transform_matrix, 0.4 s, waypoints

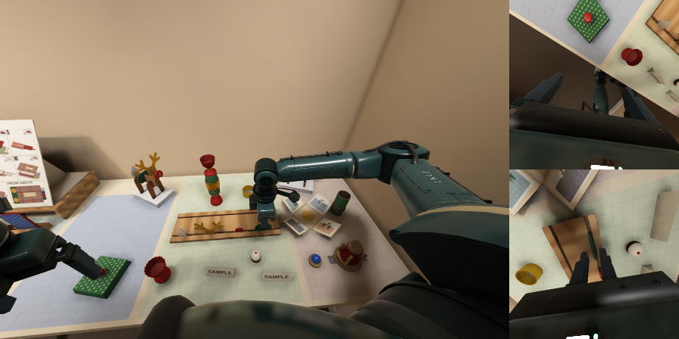R 403 -194 70, 0 1 -100, -94 33 0, 20. L 340 247 218, 0 0 -100, 0 -100 0, 110. Base. Head -24 39. Camera 108 -34 560, 71 -31 -63, -40 -92 0
right matrix: -0.334 -0.942 -0.003 0.403 -0.942 0.334 0.006 -0.194 -0.004 0.005 -1.000 0.070; gripper: 0.020
left matrix: 1.000 0.000 0.000 0.340 0.000 -1.000 0.000 0.247 0.000 0.000 -1.000 0.218; gripper: 0.110
base: 0.000 0.000 0.000
head: -0.411 0.680

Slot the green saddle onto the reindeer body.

right matrix: -0.335 -0.942 -0.003 0.404 -0.942 0.334 0.006 -0.194 -0.005 0.005 -1.000 0.048
left matrix: 1.000 0.000 0.000 0.340 0.000 -1.000 -0.001 0.247 0.000 0.001 -1.000 0.218
head: -0.410 0.680
